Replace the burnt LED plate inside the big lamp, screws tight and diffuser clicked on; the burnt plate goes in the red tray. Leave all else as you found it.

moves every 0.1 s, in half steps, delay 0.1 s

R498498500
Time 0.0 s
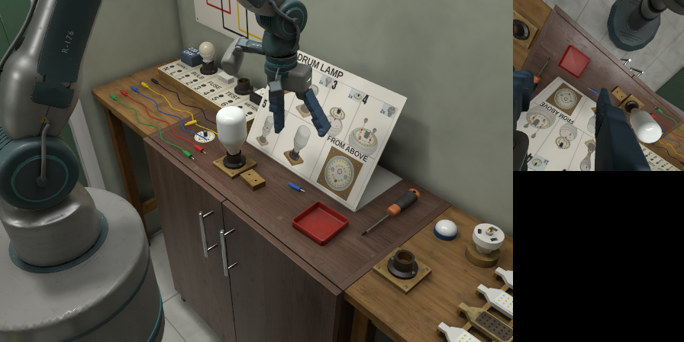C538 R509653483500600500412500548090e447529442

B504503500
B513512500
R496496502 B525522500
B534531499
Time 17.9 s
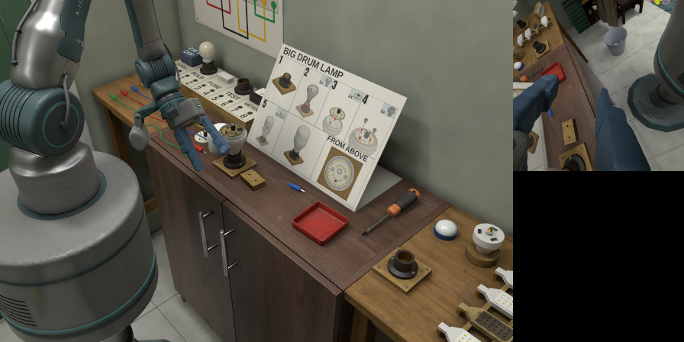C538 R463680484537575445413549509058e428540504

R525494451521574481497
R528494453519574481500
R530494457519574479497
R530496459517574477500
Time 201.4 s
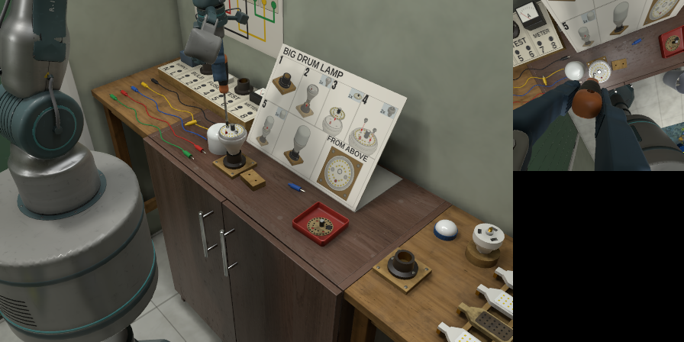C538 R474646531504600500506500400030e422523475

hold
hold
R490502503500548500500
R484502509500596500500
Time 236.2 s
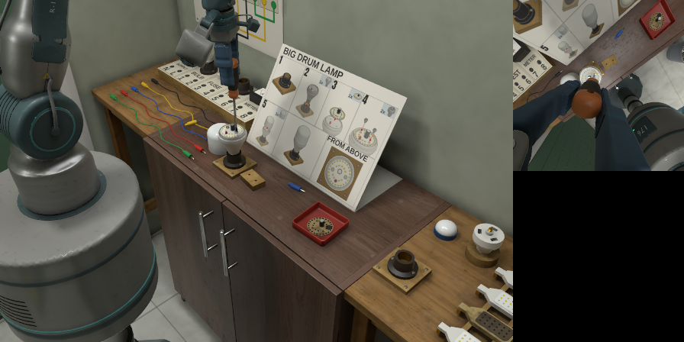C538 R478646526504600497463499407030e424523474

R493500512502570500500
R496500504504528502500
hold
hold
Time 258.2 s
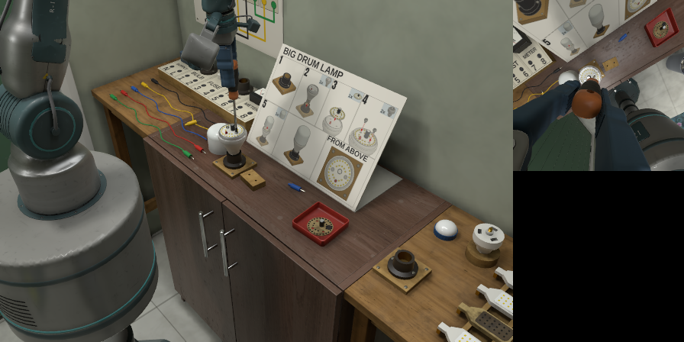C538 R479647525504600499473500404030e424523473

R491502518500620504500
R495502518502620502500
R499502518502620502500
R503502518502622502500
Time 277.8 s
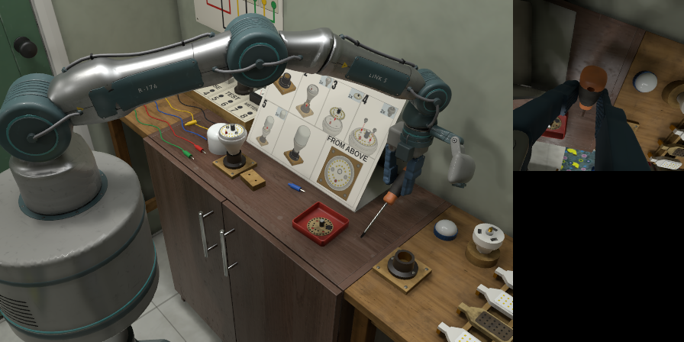C538 R581695475497600498563500423031e494596462

R517548515517500479500
R515550515517500479500
R511548513517500479500
R508544508517500479500
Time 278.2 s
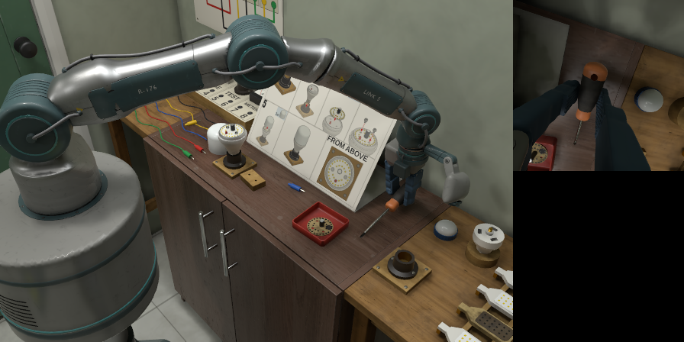C538 R585705478510599509563500422031e495596461

R504532504513500483500
R502520500509500488500
R500508500
hold
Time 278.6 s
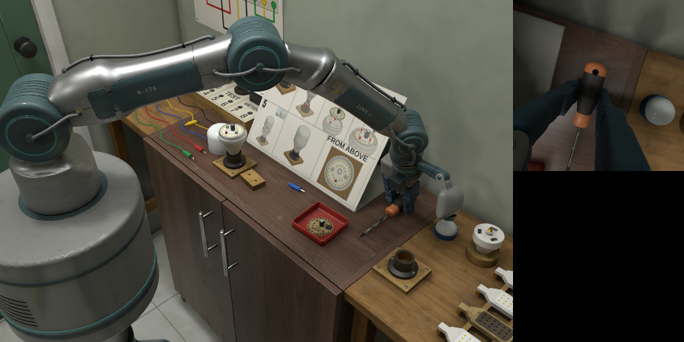C538 R586711479518597516563501422031e495596459

R498500500
hold
R498496500500500500500
hold
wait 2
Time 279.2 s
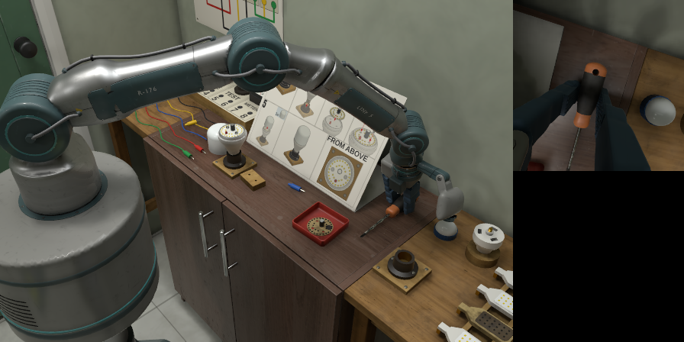C538 R586711479518597516563501422030e495596459

R496496500500500500510
R496496500500500500505
hold
hold
hold
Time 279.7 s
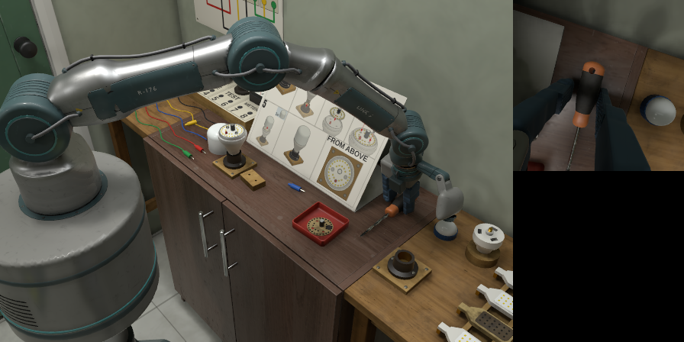C538 R586711479518597516563501422040e495596459

hold
hold
R498498498500500498500
R500496498502498496500
R500490498
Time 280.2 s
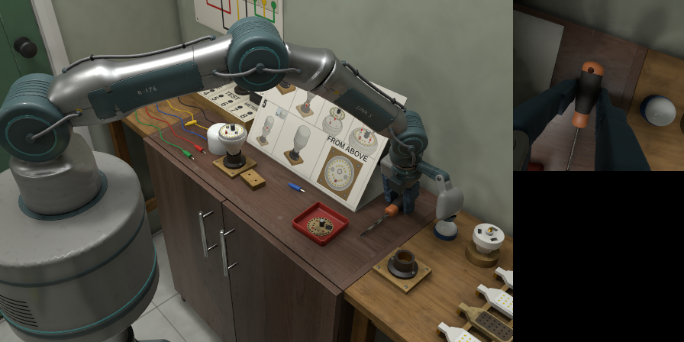C538 R586712479519597516563500422036e495596459

R498482498
R494470498
R492456496
R483444485
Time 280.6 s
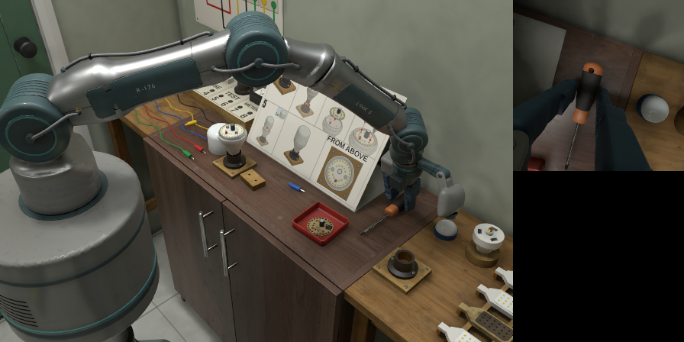C538 R586708479520597517564500423036e495593458

R469440470
R452442453
R439446443498498500500
R423450446494488502500
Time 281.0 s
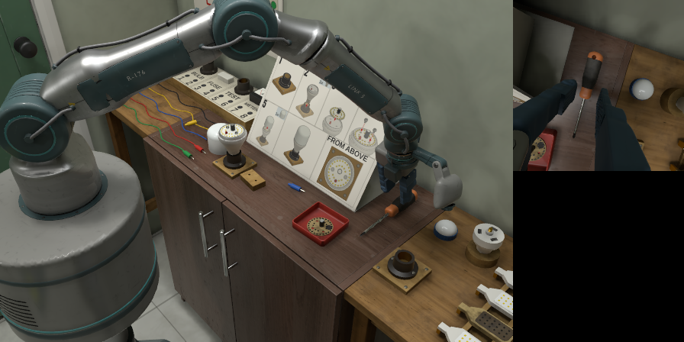C538 R579696472520596517564500423036e491579455

R410450455490476505500
R399456473486460507500
R394460491480446509500
R394468507477434511500
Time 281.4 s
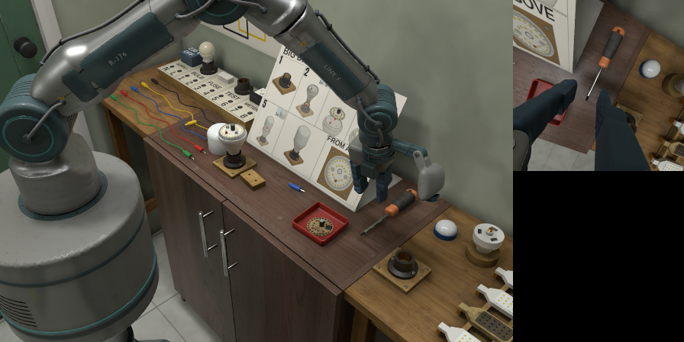C538 R560687464515598513578496438036e482562451

R397472515475428513500
R401476519475424513500
R405478523477424513505
R411482525479424513500
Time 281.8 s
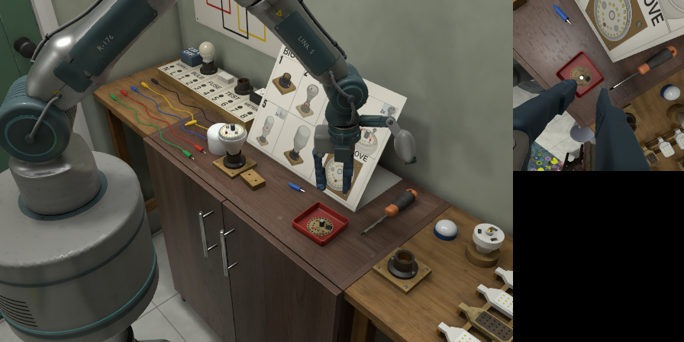C538 R540682467505600500599495486036e473550456

R415484524479424513509
R419484526479424515500
R421486526479424515505
R426488528481424515500
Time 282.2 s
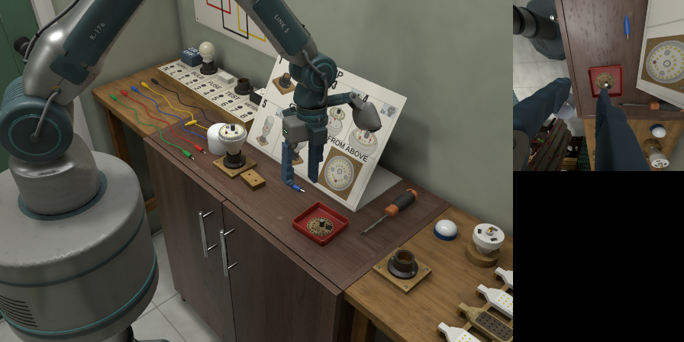C538 R522679472500599486591506540049e464543463

R428490528481426515505
R432490529481426517500
R434492529481426517504
R438494529481428517500
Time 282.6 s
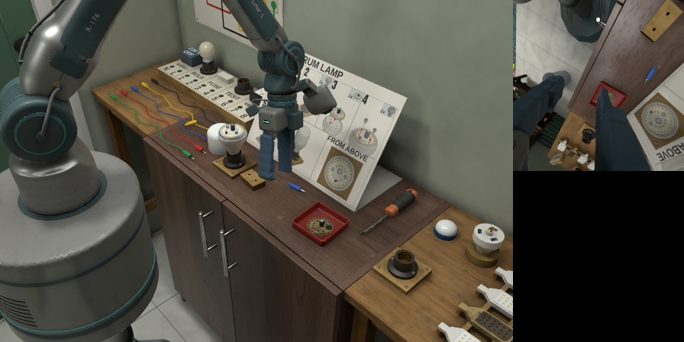C538 R508677478501596472556523580058e457540472

R438494529481428517504
R442494531481428517500
R444496533481428517504
R448500533479428517500
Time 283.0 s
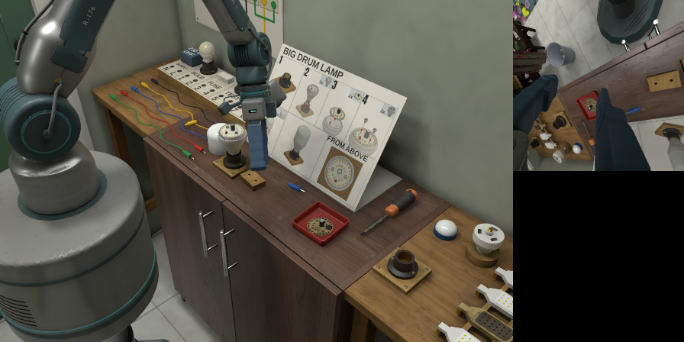C538 R496677484509591460505539592066e450538481

R448500533479428517504
R450500535479428517500
R452500538477428515505
R454502538475428515500
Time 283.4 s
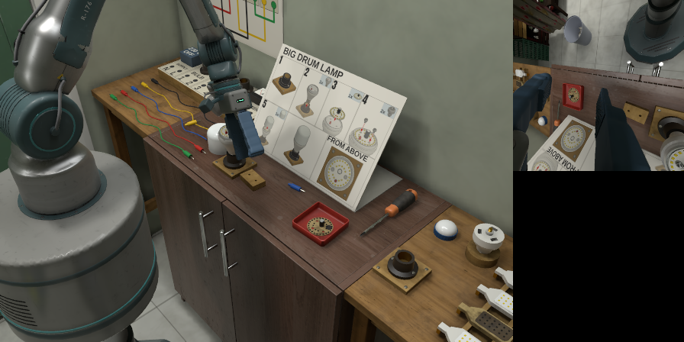C538 R486677492521586454454551573075e442537490

R456504538475430515503
R458504540475430515500
R460504540473430515505
R460506544473430513500
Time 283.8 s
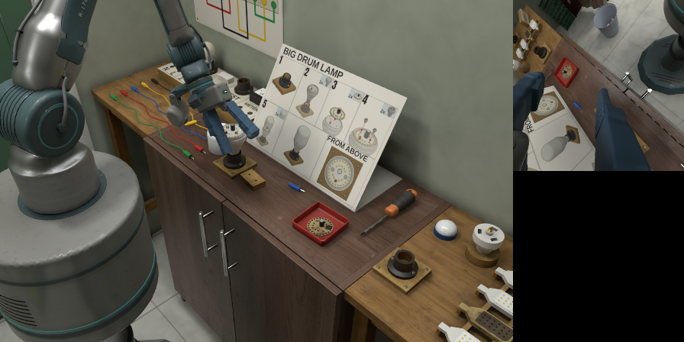C538 R477678500538580453421554528083e434539499

R462508546471430513503
R462510546469430510500
R463510548469430510500
R463512552469432510500
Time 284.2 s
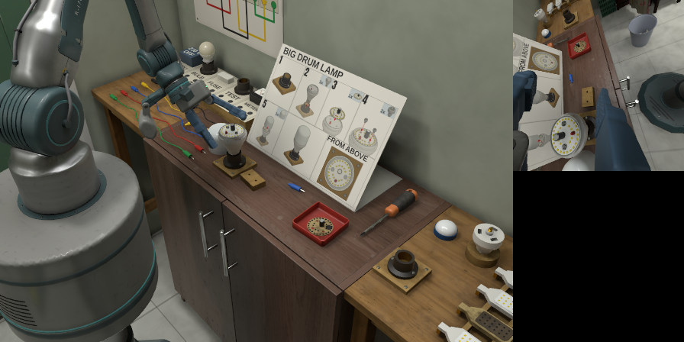C538 R469680510554574460416547473087e424542509

R465512554468432508500
R465516556468432506500
R467518558468430504500
R469522564466430502500
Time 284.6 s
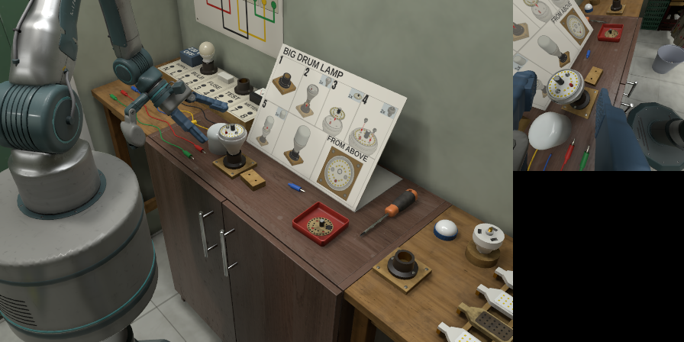C538 R462684522568569474440531426087e414547517

R470524571466432500500
R474528571468438500500
R481528567472444501500
R487522551480458499500
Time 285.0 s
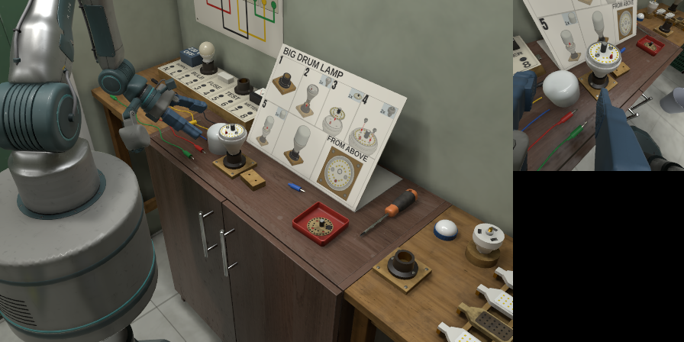C538 R456689537576565492482508402087e405554525

R492514536488472499500
R497506518496486500500
hold
hold
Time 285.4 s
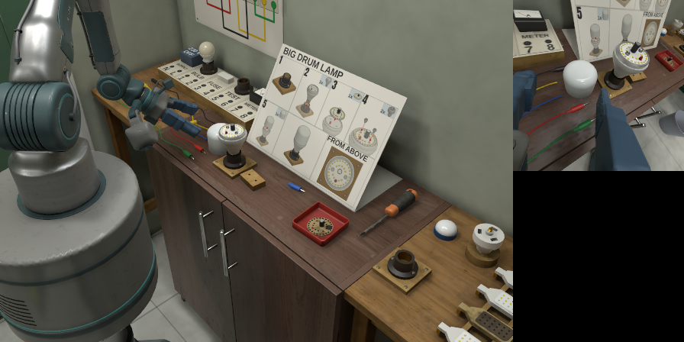C538 R454692544577564500500500400087e402558528

hold
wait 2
R502498496
hold
R502498496
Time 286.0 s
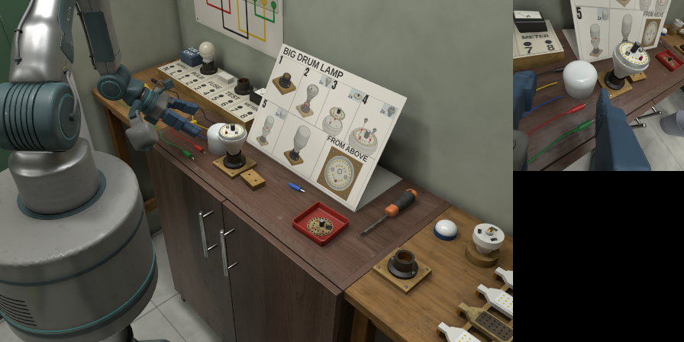C538 R454692544577564500500501400087e403558528

hold
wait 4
R510506499
R522516499
R538530500
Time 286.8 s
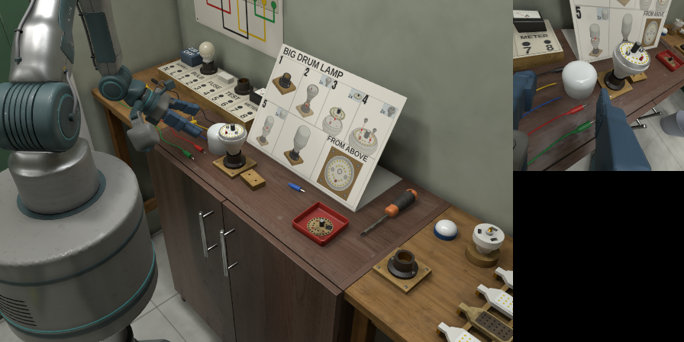C538 R456693544577564500500500400087e403559529

R550538501500500500500
R554542499
R550540501
R540532500
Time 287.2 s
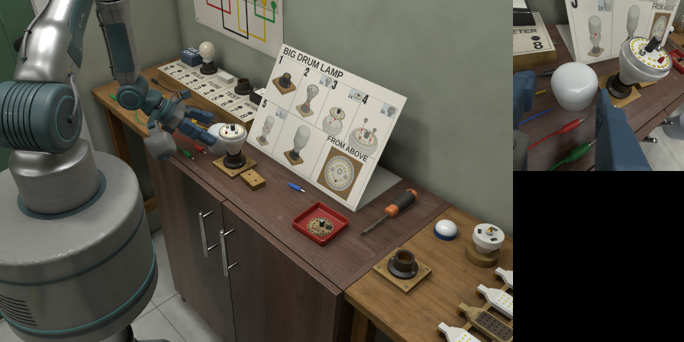C538 R466702544577564500499500400087e412566532

R530522502
R518512499
R510506501
hold
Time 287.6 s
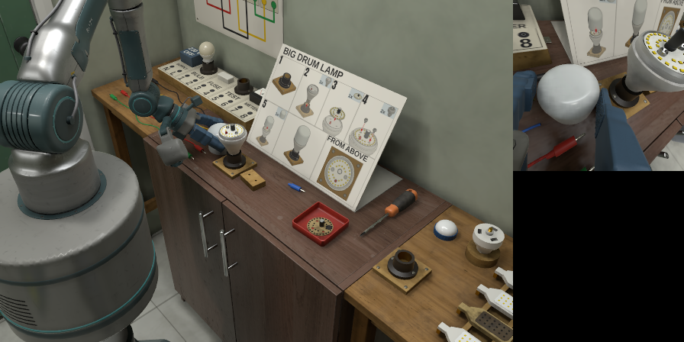C538 R472707545577564500500500400087e418572534

R500498502
R500498500
R500498500500500500484
hold
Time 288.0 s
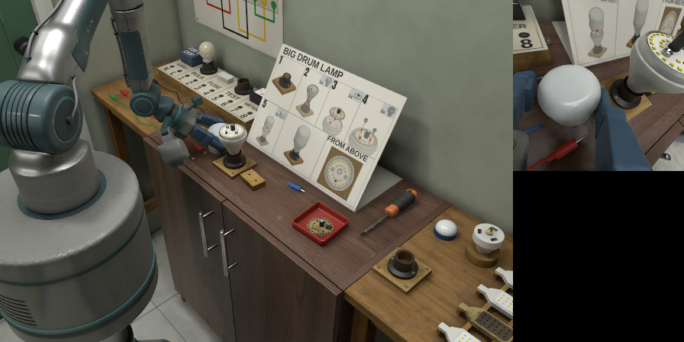C538 R472707545577564500500500400087e418572534

hold
hold
hold
hold
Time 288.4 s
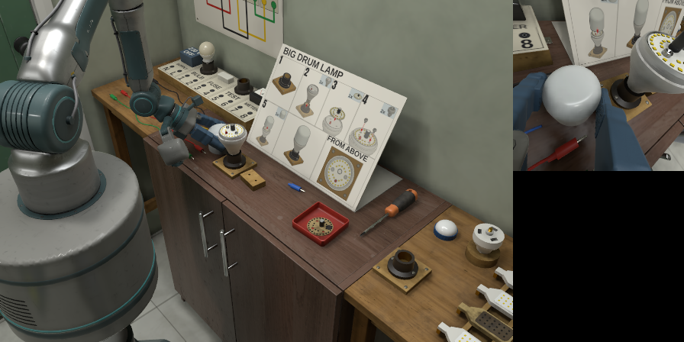C538 R472707546577564500500500400075e418572534

hold
hold
R500492496500500500496
R498484494
R489468485500502500500
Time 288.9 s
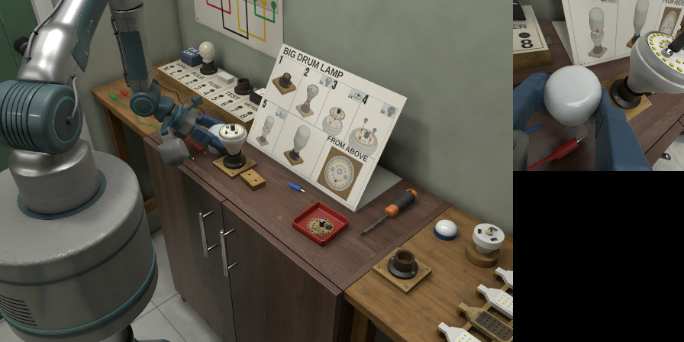C538 R472706545577564500500500400074e418571534

R477454473500504500500
R460442454500508500500
R447434437500512500500
R438432423500516498500
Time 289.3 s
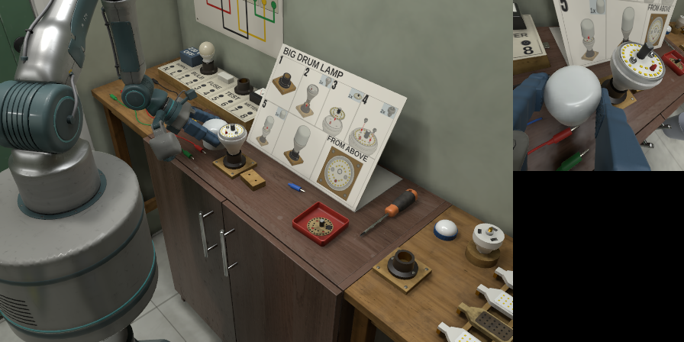C538 R467698540577564498497500400074e414563530

R436434415500520498500
R442434411498526500500
R454434412498530500500
R480438423498530500500
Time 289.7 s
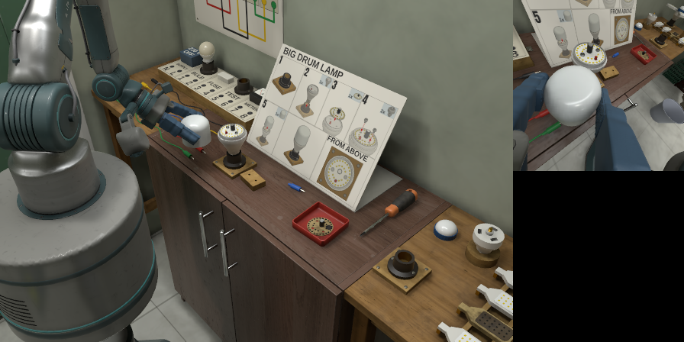C538 R454685523576564488484501401074e404550522

R509442440498526500500
R548450470500518500500
R576460500500510500500
R593474527
